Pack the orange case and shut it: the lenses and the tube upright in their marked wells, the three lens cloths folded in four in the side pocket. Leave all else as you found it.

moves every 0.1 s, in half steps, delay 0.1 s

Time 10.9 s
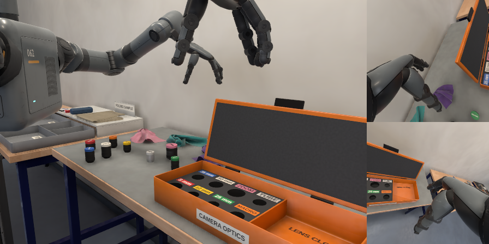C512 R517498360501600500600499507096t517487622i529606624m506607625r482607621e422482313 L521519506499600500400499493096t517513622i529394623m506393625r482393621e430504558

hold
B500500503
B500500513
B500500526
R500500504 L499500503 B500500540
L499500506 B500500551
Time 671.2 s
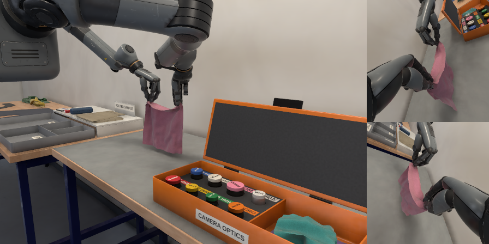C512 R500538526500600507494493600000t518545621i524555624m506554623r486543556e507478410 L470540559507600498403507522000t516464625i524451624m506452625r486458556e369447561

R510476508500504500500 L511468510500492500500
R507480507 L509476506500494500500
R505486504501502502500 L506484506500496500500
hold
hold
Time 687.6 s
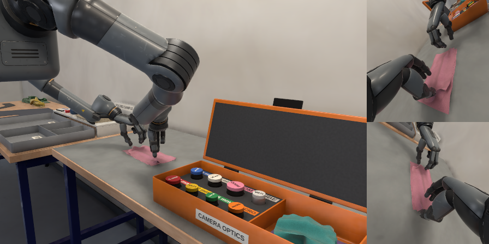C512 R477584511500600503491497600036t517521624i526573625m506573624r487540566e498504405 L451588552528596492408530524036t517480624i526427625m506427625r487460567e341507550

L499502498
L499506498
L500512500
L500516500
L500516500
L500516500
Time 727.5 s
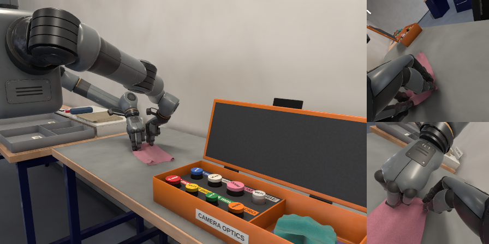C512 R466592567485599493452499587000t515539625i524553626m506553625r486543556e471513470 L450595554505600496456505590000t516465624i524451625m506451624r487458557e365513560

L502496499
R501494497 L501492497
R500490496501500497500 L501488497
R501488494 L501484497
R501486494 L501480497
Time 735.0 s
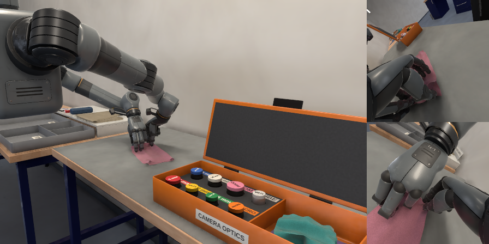C512 R466592567486599493451500587000t515539625i524553626m506553625r486543556e471513470 L451595555503600496456505590049t517486624i527420625m506421624r487460567e367513560

hold
hold
L501504497t500495500i500505500m500505500
L501504494497500499500
L503504493i500505500m500505500
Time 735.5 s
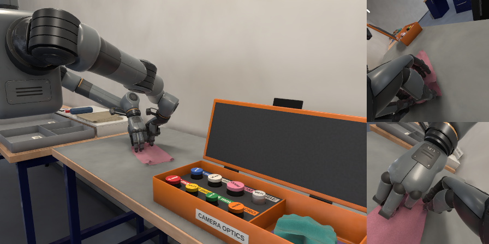C512 R466592567486599493451500587000t515539625i524553626m506553625r486543556e471513470 L451595555503600496456505590046t517486624i526424625m506424624r487460567e367513559

L505504492i500505500m500505500
L503504491i500505500m500505500
L505504490496500498500t500499500i500505500m500505500
L503504491i500505500m500505500
L503506491i500505500m500505500
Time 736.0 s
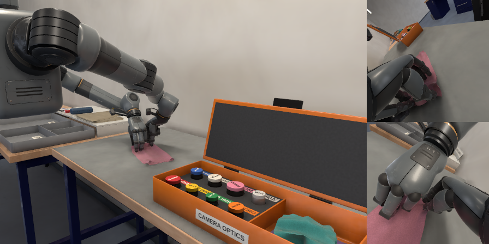C512 R466592567486599493451500587000t515539625i524553626m506553625r486543556e471513470 L452595554504600495456507590041t517488624i526431625m506432624r487460567e367514559

L503506491497502499500i500505500m500505500
L503506491496502498500t500497500i500505500m500505500
L503506491494500499500i500505500m500505500
L503506491494500499500t500496500i500505500m500505500
L505506490494500499500i499505500m500505500
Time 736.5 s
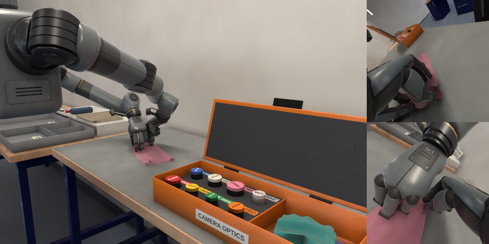C512 R466592567486599493451500587000t515539625i524553626m506553625r486543556e471513470 L452595552504600493456508590038t516493624i525438625m506439625r487460567e367514559

L505506490493500497500t501495500i499505500m500505500
L505508490t501495500i499506500m500505500
L503508491493502497500t500495500i499506500m500505500
L502508489t500495500i499506500m500505500
L504508488493500497500t500495500i499506499m500505500
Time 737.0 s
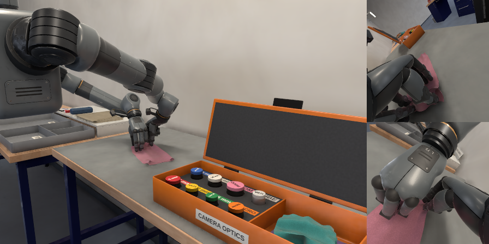C512 R466592567486599493451500587000t515539625i524553626m506553625r486543556e471513470 L453594551505599491456511589035t516498623i524447625m506447625r487460567e367515559

Li499506499m500505500
Lt500493500i500502499m500501499
Lt501488500i500503499m500502498r500500498
Lt501483500i500504499m500503498r500500497
Lt501482499i500505498m500504498r500500497
Lt501478499i499507497m500507498r500500497
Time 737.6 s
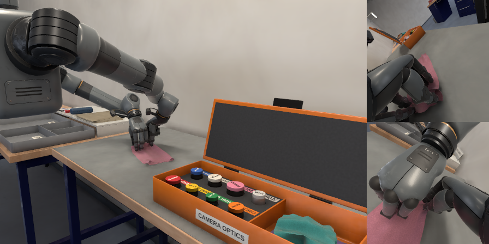C512 R466592567486599493451500587000t515539625i524553626m506553625r486543556e471513470 L454594551506599490456511589027t516496623i523453624m506452623r487460565e367515559

Lt501476498i499506498m500507498r500500497
Lt502479497r500500497
Lt502484498r500500497
L501504497t501488498i500502499r500500497
Lt501487498
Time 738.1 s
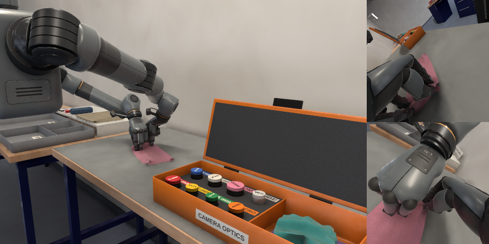C512 R466592567486599493452500587000t515539625i524553626m506553625r486543556e471513470 L454595550506599489456512589000t517476622i523459621m506459621r487460561e367516559

Lr500499498
Lr500499498
Lt502487497
Lr500499499
R502500499 L500502496
R502498499 L501498494500500500500r500499499
R501494497 L500494496
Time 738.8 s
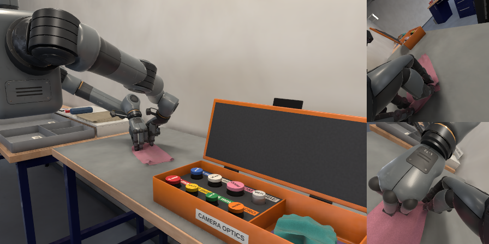C512 R467592567486599493452500587000t515539625i524553626m506553625r486543556e471513469 L454595550506599489456513589000t517474623i523459622m506458622r487458557e367516559

R500490496502500499500 L501488497503500501500
R503486493 L501482497
R503484493502500499500 L501478497504500500500
R503484493501500497500 L502478496504500500500
R500486493501500497500 L501478497503500501500
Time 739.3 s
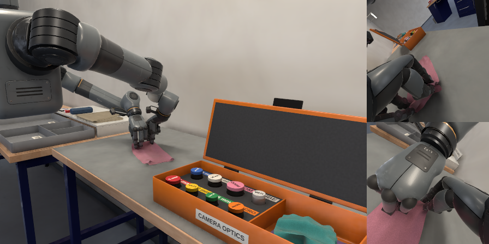C512 R467589566487599494452499587000t515539625i524553626m506553625r486543556e478510466 L454591549506599492456510589000t517474623i523458622m506458622r486457556e366513560

R500486493 L501482497503500501500
R501488494 L501484497503500501500e499482506
R501492497502500499500 L501488497503500501500
R501494497 L499492498
L499496498
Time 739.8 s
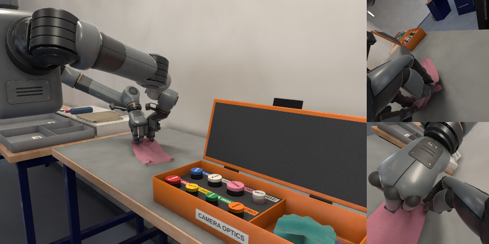C512 R467586564489599495451499587000t515539625i524553626m506553625r486543556e481509464 L454587549506600494456508590000t517474623i523458622m506458622r486457556e365509561

hold
hold
R500494496 L501494497
R500486493500498500500 L500486493503498501500
R502478489499496498500 L500478488503496501500
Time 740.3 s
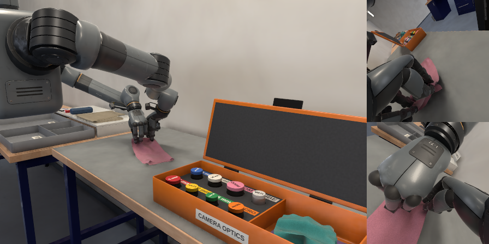C512 R467585564489599495451499587000t515539625i524553626m506553625r486543556e483508463 L454586548506600494456508590000t517474623i523458622m506458622r486457556e364508561

R502472485499496498500e521474489 L499472484502494499500
R501464480500496500500 L499464479502492499500
R502460477502494499500 L498460478502492499500
R501456476502494499500 L497456476502492499500
R499456477499494498500 L497456476502492499500
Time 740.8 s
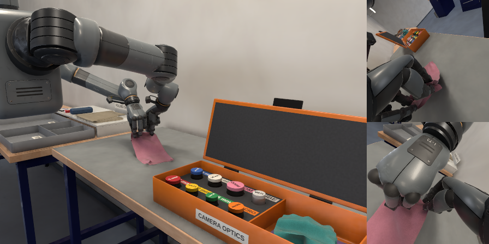C512 R468576559491599495447500585000t515539625i524553626m506553625r486543556e490501457 L454577544506600497450506587000t517474623i523458622m506458622r486457556e359502563

R496456479499494498500 L493456478502492499500
R494456480500494500500 L489456479502492499500
R490456480500496500500e517468482 L484458479502494499500m500503498
R487458480500496500500e515468483 L484458479502494499500
R487458480500496500500e514470484 L484456479502494499500
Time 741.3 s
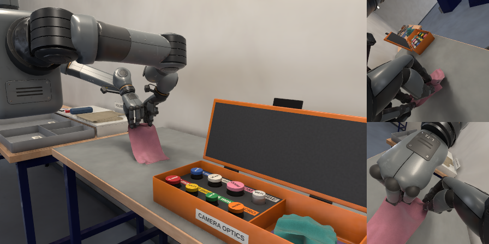C512 R466564553492600494443500583000t515539625i524553625m506553625r486543556e495493452 L451565538508600500445505583000t517474623i523458622m506458622r486457556e353494563

R487458480500494500500 L482458479500494500500
R488456481 L483458480500494500500
R486458483500496500500 L483458480502494499500
R483458485502496499500 L480458484502496499500
R481458489502496499500 L477460486500496500500
